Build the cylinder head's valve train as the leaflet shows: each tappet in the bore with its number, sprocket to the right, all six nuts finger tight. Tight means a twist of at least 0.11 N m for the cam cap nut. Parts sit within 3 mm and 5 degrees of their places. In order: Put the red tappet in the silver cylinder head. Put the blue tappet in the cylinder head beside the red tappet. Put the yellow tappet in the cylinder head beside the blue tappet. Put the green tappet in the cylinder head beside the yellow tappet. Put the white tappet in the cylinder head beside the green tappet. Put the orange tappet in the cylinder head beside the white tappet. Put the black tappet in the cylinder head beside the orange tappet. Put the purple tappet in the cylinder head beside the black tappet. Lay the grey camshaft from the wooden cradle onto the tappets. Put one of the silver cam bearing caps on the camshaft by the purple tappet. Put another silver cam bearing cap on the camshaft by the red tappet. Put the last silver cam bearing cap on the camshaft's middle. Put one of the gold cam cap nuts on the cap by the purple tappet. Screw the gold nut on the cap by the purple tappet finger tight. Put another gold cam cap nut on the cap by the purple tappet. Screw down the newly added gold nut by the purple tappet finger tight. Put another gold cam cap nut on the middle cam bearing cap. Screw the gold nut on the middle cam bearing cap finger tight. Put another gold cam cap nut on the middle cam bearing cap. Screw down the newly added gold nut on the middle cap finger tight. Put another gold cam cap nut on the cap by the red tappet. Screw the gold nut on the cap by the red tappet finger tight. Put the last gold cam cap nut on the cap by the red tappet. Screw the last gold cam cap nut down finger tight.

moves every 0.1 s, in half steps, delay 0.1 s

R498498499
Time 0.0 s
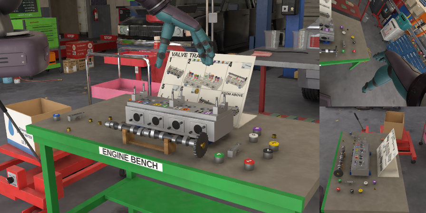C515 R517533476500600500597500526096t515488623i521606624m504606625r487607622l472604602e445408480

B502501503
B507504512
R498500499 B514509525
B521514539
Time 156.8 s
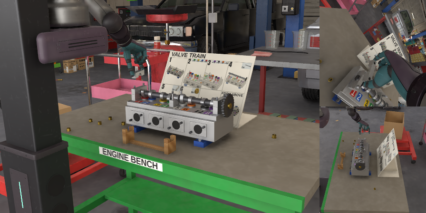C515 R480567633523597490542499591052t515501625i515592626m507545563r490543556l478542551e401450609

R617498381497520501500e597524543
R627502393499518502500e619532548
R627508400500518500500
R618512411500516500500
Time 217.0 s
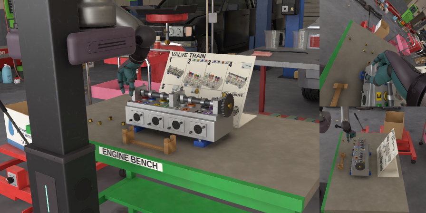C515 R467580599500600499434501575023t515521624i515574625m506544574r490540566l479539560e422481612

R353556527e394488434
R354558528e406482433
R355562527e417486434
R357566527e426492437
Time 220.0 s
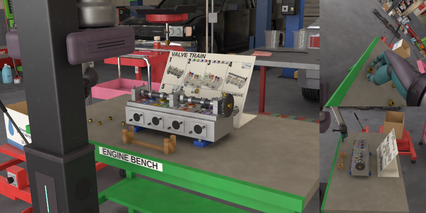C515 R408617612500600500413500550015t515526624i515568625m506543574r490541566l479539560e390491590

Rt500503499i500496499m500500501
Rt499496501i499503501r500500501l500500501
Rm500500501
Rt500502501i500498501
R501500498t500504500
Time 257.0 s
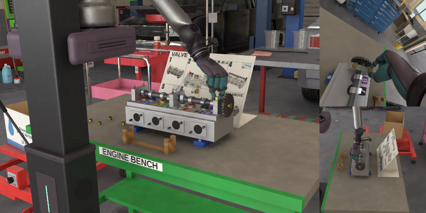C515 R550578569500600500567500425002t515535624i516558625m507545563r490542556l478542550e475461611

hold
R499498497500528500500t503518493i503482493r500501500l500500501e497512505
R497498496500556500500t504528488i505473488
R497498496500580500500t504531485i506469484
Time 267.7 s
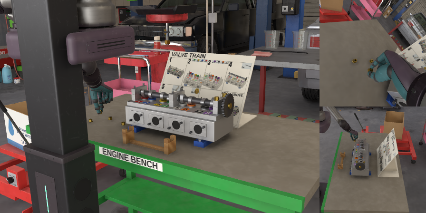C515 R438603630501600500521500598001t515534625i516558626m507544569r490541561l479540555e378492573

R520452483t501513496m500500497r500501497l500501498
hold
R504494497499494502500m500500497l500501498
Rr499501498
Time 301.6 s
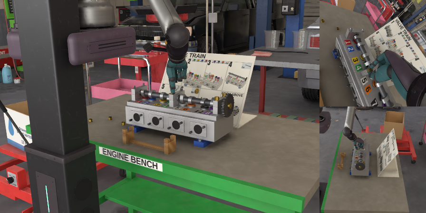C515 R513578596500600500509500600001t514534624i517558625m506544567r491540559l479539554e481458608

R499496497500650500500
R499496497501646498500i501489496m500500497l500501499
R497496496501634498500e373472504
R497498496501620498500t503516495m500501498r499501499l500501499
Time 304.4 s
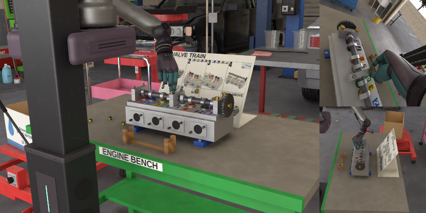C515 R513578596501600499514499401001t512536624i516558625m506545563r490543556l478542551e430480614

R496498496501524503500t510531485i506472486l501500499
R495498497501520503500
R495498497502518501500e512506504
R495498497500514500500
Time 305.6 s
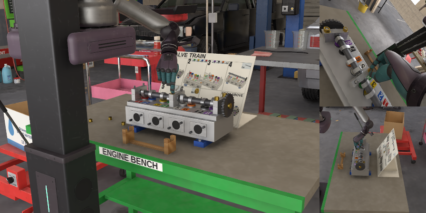C515 R513578596501600499489500401001t511536624i516558625m506545563r490543556l478542551e437481616

R495498497502506501500t513532485
R496498498502506501500
R499498497500504500500
R509498495i505475487
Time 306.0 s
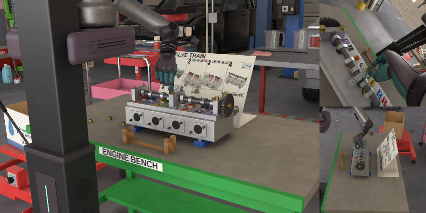C515 R511578596500600500485500401000t517538624i516556624m506545563r490543556l478542551e437481616

hold
hold
Rt506523490i504481491
R510496494t502508498i501493498
Rt500499500i500501500
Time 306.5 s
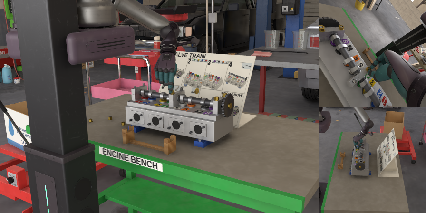C515 R511578596500600499484499401000t516538624i516557624m506545563r490543556l478542551e438481616

Rt501497500i500503500
Rt502496499i500504499
Rt502492499i499508500m500498503r500498504l500498504
Rt502492500i499509501m500499507r500499504l500499503
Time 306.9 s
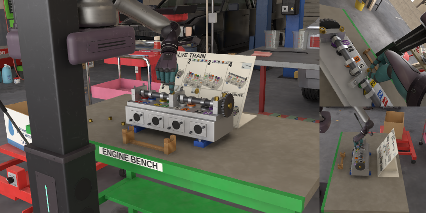C515 R512578596500600499484499401005t514533624i516561624m506545563r490543556l478542551e439481616

Ri499505501m500499505r500498507l501498506
Rt500498501i500500501m500500503l500499503
Rt499501500m500500502r500500504
Rt499502500i500498500r500500502l500500502
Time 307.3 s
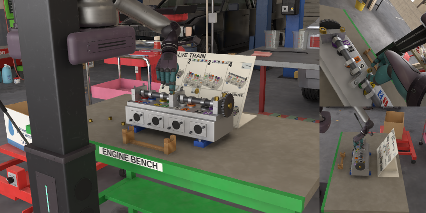C515 R512578595500600499485500401015t516525624i515568625m506543568r490541562l479540556e439481616

Rm500500502r500500502
R498498499m500500502
Rm500500502r500500502l500500502
Rm500500502
Rm500500502
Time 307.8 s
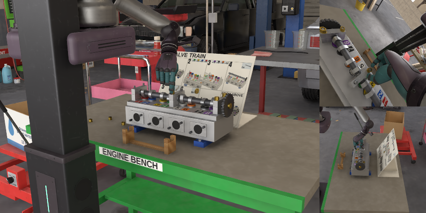C515 R512578596500600500485500401012t515527624i515566625m506543571r490541565l478540558e438480616

Rm500500502r500499500
hold
Rm500501502
R502490496t500494500i500507500
R502474496
R493460501500496500500
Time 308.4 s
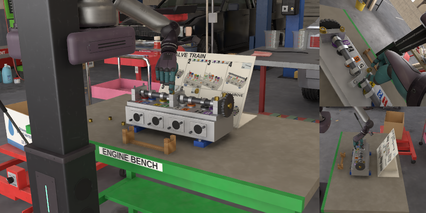C515 R512577596500600500485500401017t515525624i515569626m507544574r490540566l478540559e438480616

R480454508500488500500i500502500
R454458522500470500500t500499500
R423466538500448500500e389466458
R392476551500426500500e353466436
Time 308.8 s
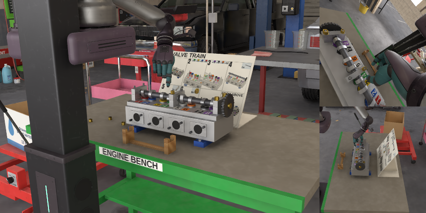C515 R508570598500600500494500400022t515521624i515573626m507544575r490540566l478540559e433475614

R371484561500406500500e333472413
R363492566500392500500e332472392
R360502567500382500500e343478380
R363510566500378500500e364482374
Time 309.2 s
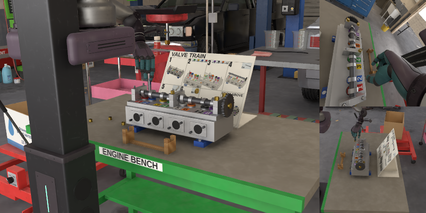C515 R487568609500600500546500411022t515521624i515573626m507544575r490540566l478540559e408470602

R365516565500376500500e382482373
R369522562500374500500e406488380
R371528561500374500500e426490392
R375538559500374500500e444492410
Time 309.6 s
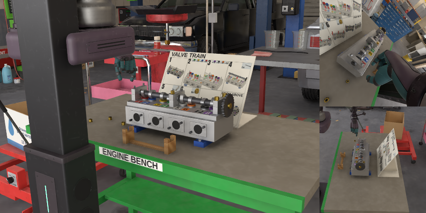C515 R465571620500600500593500463022t515521624i515573626m507544575r490540566l478540559e387467582

R377546560502374501500e462494432
R379558559502374501500
R384572559502374501500
R391590553502376501500
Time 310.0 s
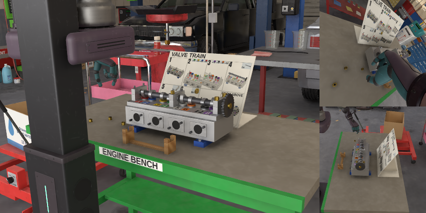C515 R444579630500600500594500534022t515521624i515573626m507544575r490540566l478540559e379465569

R402608550502380501500
R420620541501392503500
R441624529501406503500
R463612517501426503500
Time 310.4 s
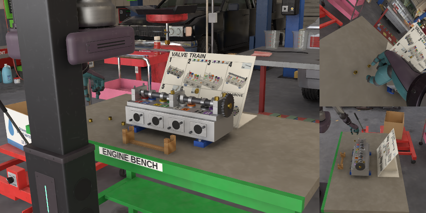C515 R428596638501600499552500585022t515521624i515573626m507544575r490540566l478540559e381470575

R483590507501448503500
R495560502501470503500
R503532499501486503500e508532515
R503514499
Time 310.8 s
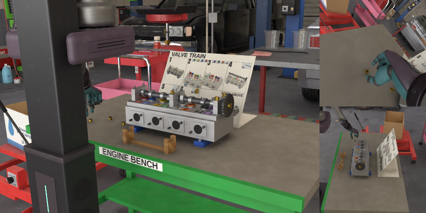C515 R424610640500600500524500597022t515521624i515573626m507544575r490540566l478540559e386482585

R504504500
hold
R503500499500500500500
hold
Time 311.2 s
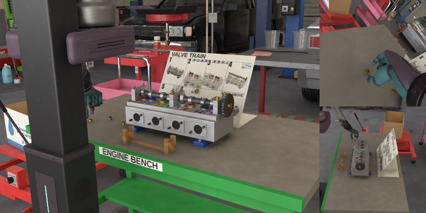C515 R425612640500600500523500597022t515521624i515573626m507544575r490540566l478540559e386484585

hold
R503510499t500502500i500498500
R503520499500502500500t500507499i500493499m500500498r500501499l501500499
R503528499t500502500i500498500m500500499r500501500l501500500
R503528499500504500500t500507499i500494499m500500499r500500499l501500499
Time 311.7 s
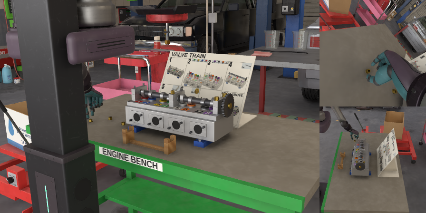C515 R425614640500600500524500597017t515524624i515569625m507544574r490540565l479540559e386486586

R501522498t500501500i500499500m500500501r500500501l500499501
R501514498t500503499i500496499m499500500r499500500l500499500
Rt500497501i500502501m500500501r500500501l500500501
Rt500503500i500496500m500500499r500500499l500500499
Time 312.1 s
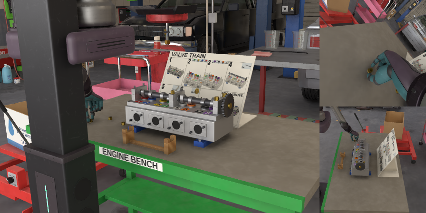C515 R425617640500600500525500597013t515527624i515567625m506544574r490540566l479539559e386490586

Rt501508498i501491498m500500497r500500497l500500498
Rt500499500i499500500m500500501r500500501l500500501
Rt500497501r500500501l500500501
Ri499506501m500500502
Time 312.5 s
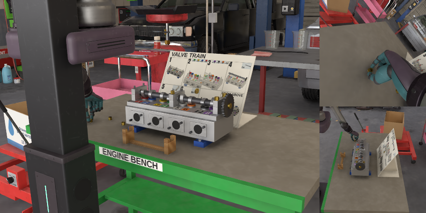C515 R425618640500600500525500597008t515530623i516564625m506543573r490540565l479539559e386490586

hold
hold
R503498499
hold
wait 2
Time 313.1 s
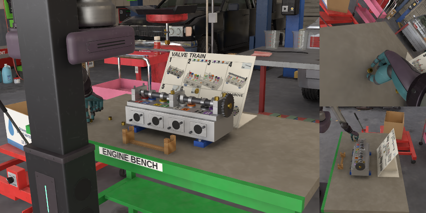C515 R425617640500600500525500597014t515526625i515567625m506544574r490540566l479539560e386490586

R501500498t500507500i500496501
hold
Ri500495500
R501500498t500505500i501493500
Rt500505500i501493500
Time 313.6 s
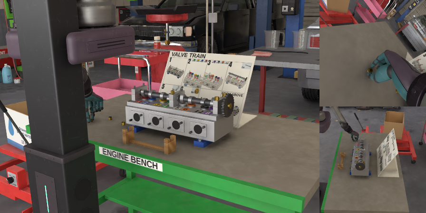C515 R425618640500600500525500597006t515532625i515564626m506543574r490540566l479539560e386490586

Rt500505500i501494500
Rt500503499i500496499
R501496498t501507497i501492497m500500499r500500499l500500499
R501482498502496501500t501511496i502488496m500500497r500500497l501500497
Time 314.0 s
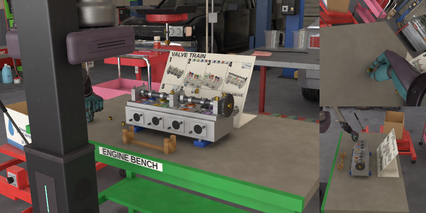C515 R425618640500600500525500597002t515534625i516560627m506543574r490540566l479539560e386490586

R503460499502490501500t501513496i502488496
R508428497500472500500i502488496m500500497r500500497
R516402495500450500500m500500497r500500497l501501497e539406533
R537380489500422500500m500500497
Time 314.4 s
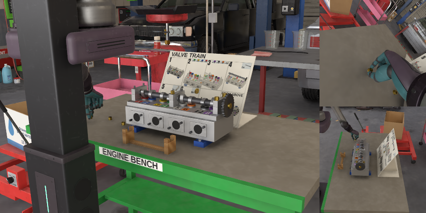C515 R425612640500600500520500598001t515535624i516559626m506544571r490540563l479539557e388485587

R550374480500406500500m500500497r500500497
R544404479499424502500m500500497r500500497l500500498
R526446484
Rm500500497r500501497l500500498
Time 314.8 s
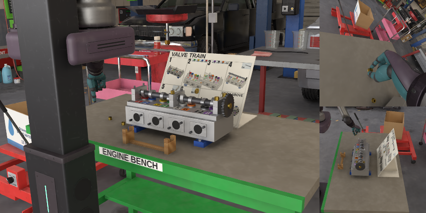C515 R432593639501600501475499597001t515535624i516559626m507544567r490540560l479540554e399468595

R503496495
hold
Rm500501498r499501499l500501499
R509492495500490500500
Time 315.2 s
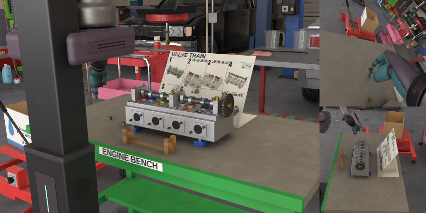C515 R433591638500600500468500595001t515535624i516559626m507544565r491541557l479540552e401466596

R522478491500474500500e520492514
R540460486500452500500t502512496r500502499l500501499e536486522
R554446482500436500500e552484530
R572438476500414500500e565490539
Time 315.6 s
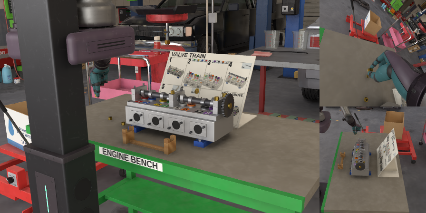C515 R436589637500600500457500590002t515535624i516559626m507545563r490542556l478541551e404465598

R592432467499392502500e574500548
R613432457499374502500e587518554
R624438452497364501500e583532552
R631446451497360501500
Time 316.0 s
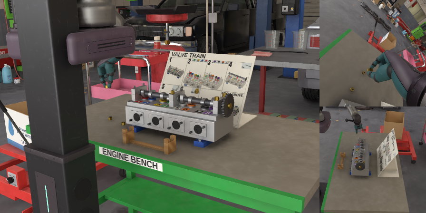C515 R449578633500600501416500554002t516535624i516559626m507545563r490543556l478542551e415464605

R634454450497358501500
R636462451497358501500
R637468449497358501500
R640476451498360499500e527548518
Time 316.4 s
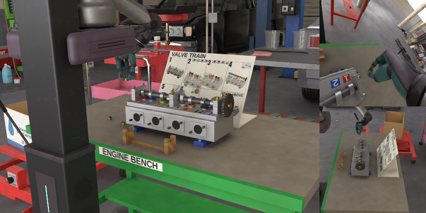C515 R470570625500600501403500477002t516535624i516559626m507545563r490543556l478542551e427470612

R646482449498360499500
R648490448498362499500
R654498447498364499500
R648510448498376499500
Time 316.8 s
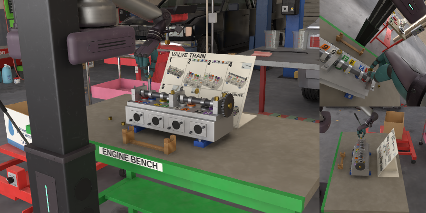C515 R493567617500600501448501415002t516535624i516559626m507545563r490543556l478542551e432477614

R635520453498394499500
R605528463498418499500e504538504
R573532474499442497500e501532503
R544528484499464497500e499530502
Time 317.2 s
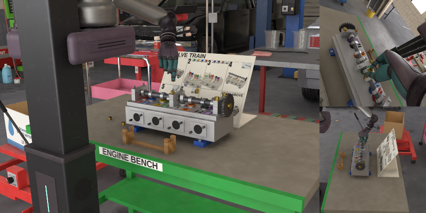C515 R516570609499600500508500400002t516535624i516559626m507545563r490543556l478542551e434482615

Re502516501
R509508495
hold
R501500498
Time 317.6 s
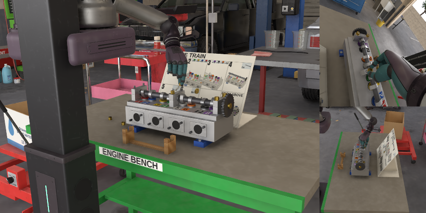C515 R521573607500600499523499403002t516535624i516559626m507545563r490543556l478542551e434485616

hold
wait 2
R499504497
R499508497
R499508497
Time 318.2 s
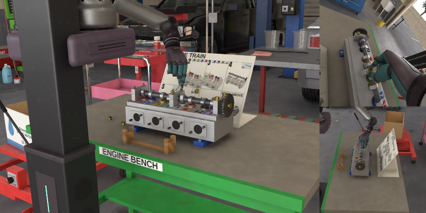C515 R521574608500600499523499403002t516535624i516559626m507545563r490543556l478542551e434485616

hold
hold
hold
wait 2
R500502496
